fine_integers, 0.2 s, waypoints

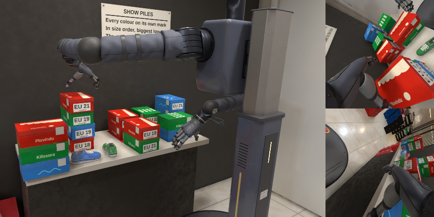R 274 10 24, 40 -4 -91, -9 99 -9, 96, tips 15 -25 115, 21 119 116, 4 120 117, -13 120 113, -27 112 96. L 586 433 294, 40 9 -91, -2 100 9, 96, tips 15 25 115, 21 -119 116, 4 -119 117, -12 -120 114, -28 -114 95. Base. Camera -664 855 508, 78 -57 -23, -58 -81 4
27381,960,2425,-1438,27249,-932,9600,1514,-2531,11537,2122,11866,11622,445,11952,11711,-1279,11974,11332,-2718,11240,9633,58606,43278,29356,-41,27277,1345,9600,1515,2540,11517,2082,-11866,11597,406,-11924,11718,-1235,-11998,11359,-2752,-11370,9528,0,0,0

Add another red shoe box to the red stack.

27405,966,2447,-1440,27246,-927,9543,1544,-2501,11502,2127,11862,11626,448,12039,11696,-1285,11976,11328,-2800,11475,9384,58391,46067,28842,-55,27163,1363,9600,1475,2564,11480,2088,-11861,11602,414,-11919,11690,-1230,-12001,11354,-2774,-11593,9285,0,0,1
